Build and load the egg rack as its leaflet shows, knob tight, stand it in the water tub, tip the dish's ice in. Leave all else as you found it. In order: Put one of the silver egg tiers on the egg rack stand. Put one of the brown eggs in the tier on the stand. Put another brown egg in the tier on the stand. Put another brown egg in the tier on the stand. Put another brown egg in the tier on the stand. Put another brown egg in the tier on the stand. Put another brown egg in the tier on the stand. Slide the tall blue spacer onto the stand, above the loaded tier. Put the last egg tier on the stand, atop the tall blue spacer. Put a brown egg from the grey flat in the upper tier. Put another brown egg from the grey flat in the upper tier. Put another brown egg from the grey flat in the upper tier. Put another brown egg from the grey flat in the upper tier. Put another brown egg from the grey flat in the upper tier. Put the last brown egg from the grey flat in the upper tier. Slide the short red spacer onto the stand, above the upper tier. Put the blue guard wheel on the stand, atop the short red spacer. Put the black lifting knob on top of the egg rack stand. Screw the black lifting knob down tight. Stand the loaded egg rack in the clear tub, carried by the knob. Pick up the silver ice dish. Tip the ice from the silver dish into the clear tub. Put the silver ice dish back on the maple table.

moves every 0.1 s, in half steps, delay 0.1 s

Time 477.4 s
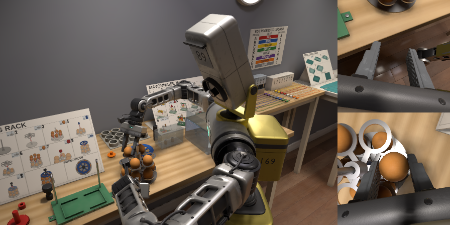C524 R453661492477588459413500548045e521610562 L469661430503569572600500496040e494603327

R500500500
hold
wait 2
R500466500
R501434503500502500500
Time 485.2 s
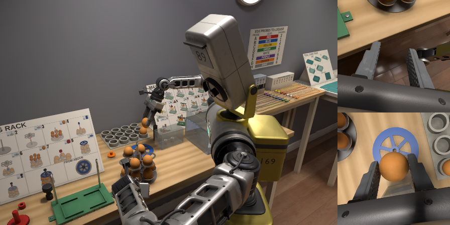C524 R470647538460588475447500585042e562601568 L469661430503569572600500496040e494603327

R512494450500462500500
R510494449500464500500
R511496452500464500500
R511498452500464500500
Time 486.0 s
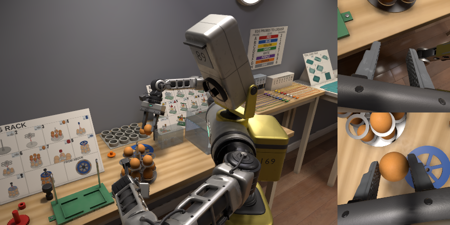C524 R474646516480588458409500542042e551603569 L469661430503569572600500496040e494602327

R508504450500464500500e456502498
R507504452500464500500 Le501508498
R507502452500464500500
R507502452500464500500e449500494
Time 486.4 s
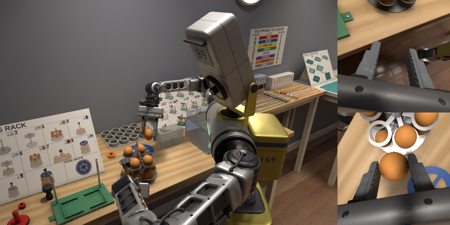C524 R476647506493588454401500515042e542605568 L469661430503569572600500496040e494603327

R507502452500462500500e448494492
R507502452500462500500e447502489
R507504452498464499500e446506486
R506502454498466499500
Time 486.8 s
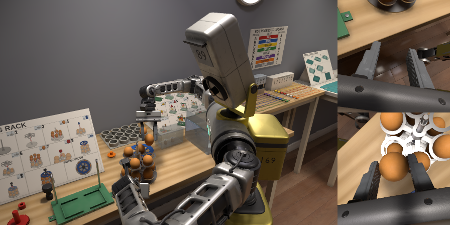C524 R477648495506588453401500487042e530605566 L469661430503569572600500496040e494603327

R507502461500470500500
R505502478500482500500
hold
hold
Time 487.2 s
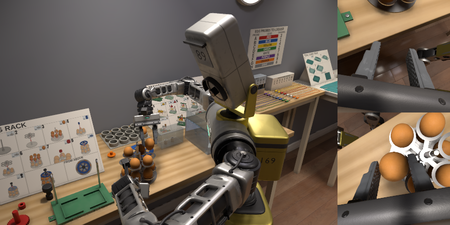C524 R478648489513588455404500472042e524606563 L469661430503569572600500496040e494603327

hold
R500524500
R502548501
R502550501
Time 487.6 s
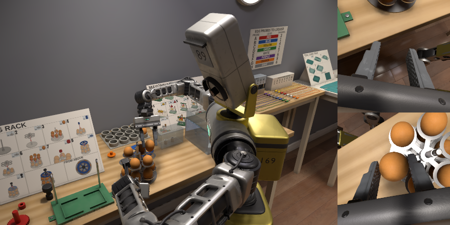C524 R479653490513588455404500472042e524607563 L469661430503569572600500496040e494603327

R499540502
R500528500
R500520500
hold
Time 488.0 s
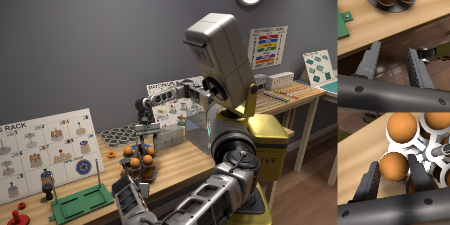C524 R479660490513588455404500473042e525610563 L469661430503569572600500496040e494603327

R500502500502502501510
R500500500502502501509
R500500500500500500500
hold
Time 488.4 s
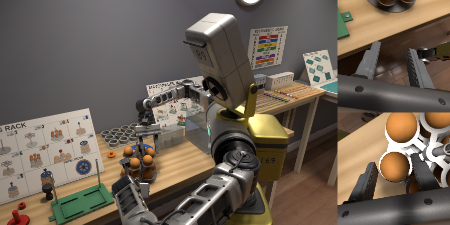C524 R479660490512588455404500473051e525610563 L469661430503569572600500496040e494603327

hold
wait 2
R500464500
R501428503500502500500
R503424513500516500500
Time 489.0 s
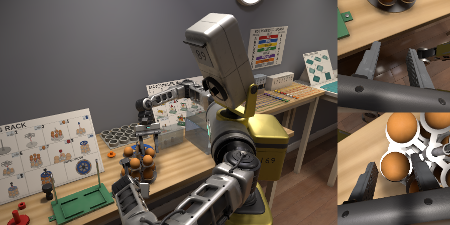C524 R478655490512588455404500473051e525608564 L469661431503569572600500496040e494603327

R504440522500528500500
R503458529500534500500
R502472530500538500500
R499480533500540500500
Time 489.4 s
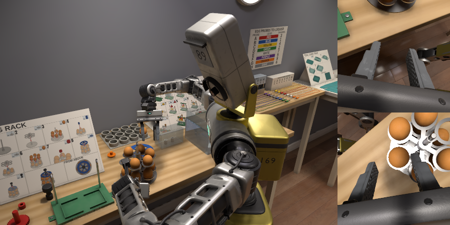C524 R479643495503589454400500494051e534604567 L469661431503569572600500496040e494603327

R497488537500538500500
R494498538500538500500
R492506538500538500500
R489510539500538500500
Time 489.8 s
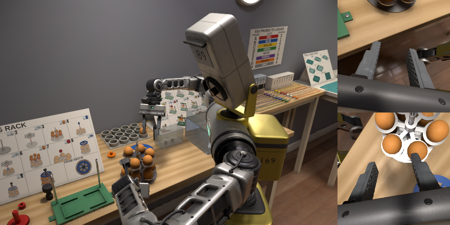C524 R478641503489589455403500524051e545603568 L469661430503569572600500496040e494603327

R488512541500538500500
R488514541500538500500
R488514541500538500500
R488514541500538500500
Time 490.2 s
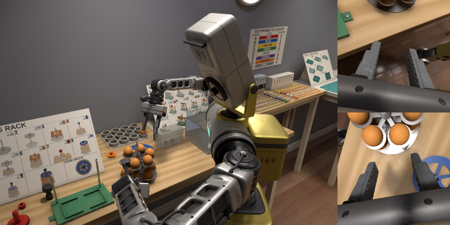C524 R476644512476588460414500551051e553603569 L469661430503569572600500496040e494603327

R487514543500538500500
R487514543500538500500
R487514543500538500500
R489514544500538500500
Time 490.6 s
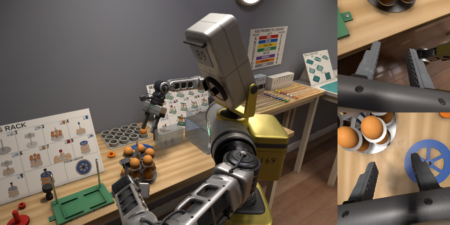C524 R473647521466588468432500574051e558602568 L469661430503569572600500496040e494603327

R489514544502538501500
R489514544502538501500
R489514544500538500500
R491514545500540500500
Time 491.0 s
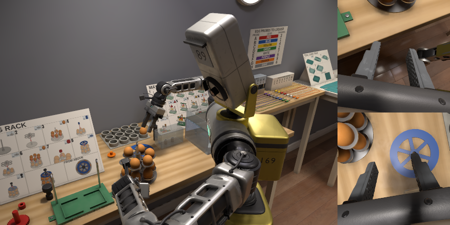C524 R471650531458588480456500590051e561601568 L469661430503569572600500496040e494603327

R489514544500540500500
R489514544500538500500
R491514545500538500500
R492514543502538501500
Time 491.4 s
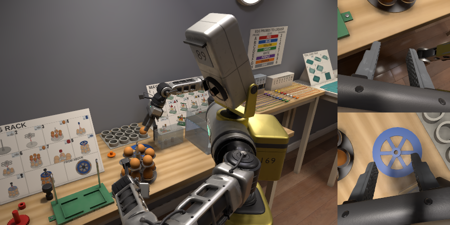C524 R468653540454588492485500599051e562601568 L469661430503569572600500496040e494603327

R492514543502538501500
R492514543500538500500
R491514545500538500500
R493512544500538500500
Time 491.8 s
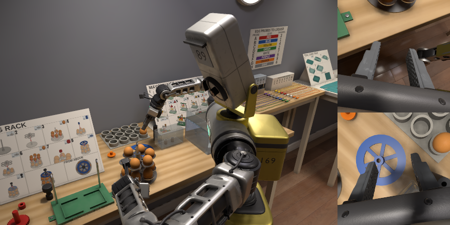C524 R466657550453588506514500599051e560601568 L469661430503569572600500496040e494603327

R493512544500538500500
R493514544500538500500
R493514544500538500500
R493514544502538501500
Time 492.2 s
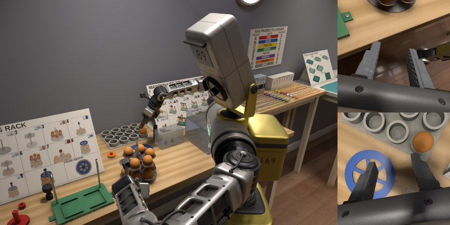C524 R465660560457588519542500591051e557602568 L469661430503569572600500496040e494603327

R493514544502538501500
R493514544500540500500
R494514542500540500500
R495512540501536498500
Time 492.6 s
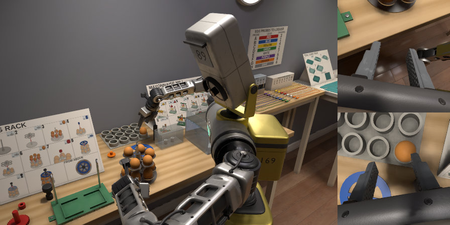C524 R463663569465588531567500575051e552604569 L469661430503569572600500496040e494603327

R496510534500530500500
R498506521500518500500
hold
hold
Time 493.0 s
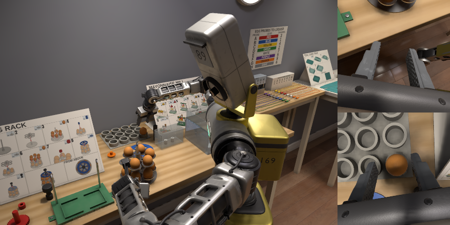C524 R463665575472588537579500561051e549605569 L469661430503569572600500496040e494603327

hold
R500522500
R500544500
R500552500
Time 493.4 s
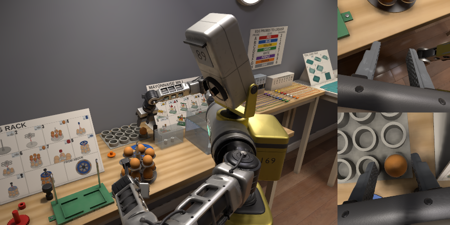C524 R463669575471588537579500561051e548606569 L469661430503569572600500496040e494603327

R501546498
R501534498
R500522500
R500512500
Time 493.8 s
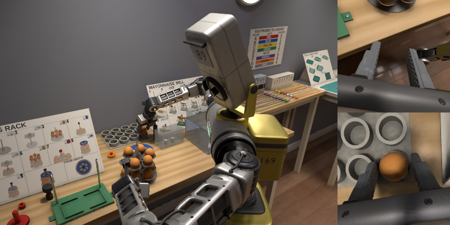C524 R463677575471588537579500561051e546608568 L469661430503569572600500496040e494603327

R500504500
hold
R500500500500500500496
hold
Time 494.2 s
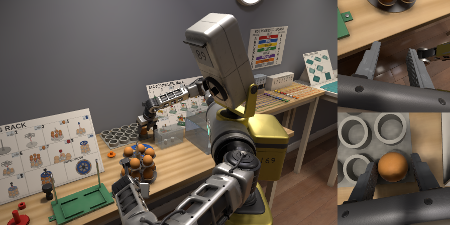C524 R463678575471588537579500561047e546608568 L469661430503569572600500496040e494603327

R500500500500500500496
hold
R500500500500500500496
hold
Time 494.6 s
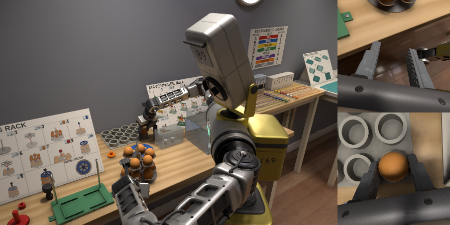C524 R463678575471588537579500561041e546608568 L469661430503569572600500496040e494603327

R500500500500500500496
hold
R500500500500500500496
R500500500500500500505
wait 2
R500462500
R499426497
R499418488500492500500
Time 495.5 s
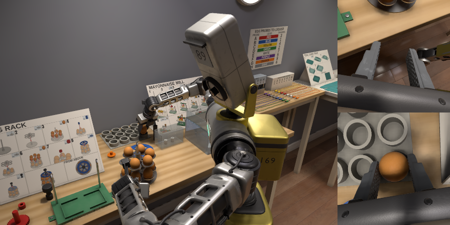C524 R463670575471588537579500561041e548606569 L469661431503569572600500496040e494603327

R495432479500482500500
R493452470500472500500
R490472461500466500500
R489480456500462500500
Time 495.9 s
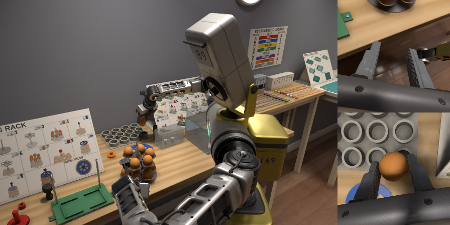C524 R461659569465588531566500575041e551604569 L469661430503569572600500496040e494603327

R490482454500462500500
R491484455500462500500
R492484458500462500500
R492484458500462500500
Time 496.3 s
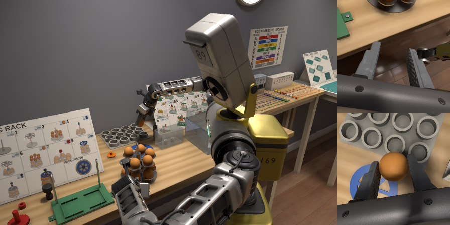C524 R459655559457588520541499591041e552604569 L469661430503569572600500496040e494603327

R490484457500464500500
R491484455500464500500
R492484453498462499500
R494486454497462501500
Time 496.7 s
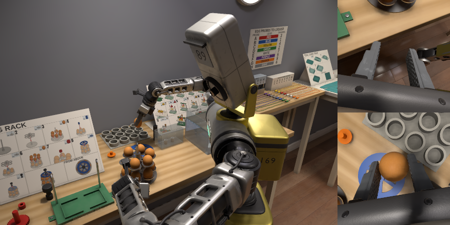C524 R458651549454588507514500599041e551604569 L469661430503569572600500496040e494603327

R493486456499462502500
R493486456500462500500
R494486454500462500500
R494488454500462500500
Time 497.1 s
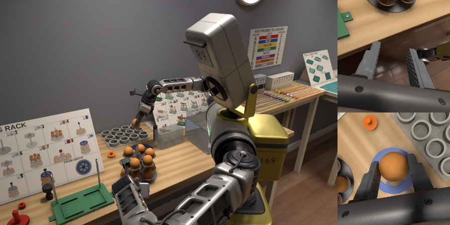C524 R456649539454588493485500599041e549604569 L469661430503569572600500496040e494603327

R494488454500464500500
R495488457500464500500
R495490457500464500500
R496492455500462500500
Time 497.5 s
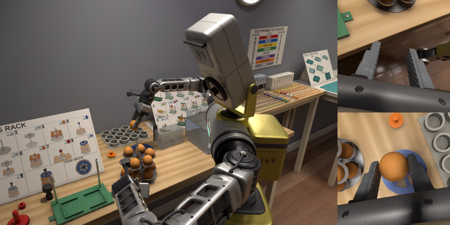C524 R455646529457588481458500591041e545605568 L469661430503569572600500496040e494603327

R495494453500462500500
R495494453500462500500e470500498
R496494455500464500500
R496494455500462500500
